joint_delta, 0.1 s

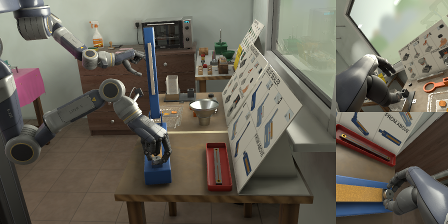R joints -31 13 24 101 -24 -81 29, 492 -190 84, -1 0 -100, 90 -44 -1, 25, tips 15 26 125, 24 66 126, 6 66 125, -10 41 56, -22 41 51. L joints 95 84 -133 121 -46 -53 124, 458 377 220, 68 17 -71, -69 -17 -70, 47, tips 15 -16 124, 23 -77 126, 6 -78 126, -10 -40 66, -22 -39 59. Torso joints 635. Base. Camera 511 -1008 554, 3 93 -37, 100 -6 -7

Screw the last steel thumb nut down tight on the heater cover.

R607478484522722547177503t500499500i500502500m500501500r500500502l500499502 L499500500499500500500499i500500500m500501499r500500500l501500500 B500500500
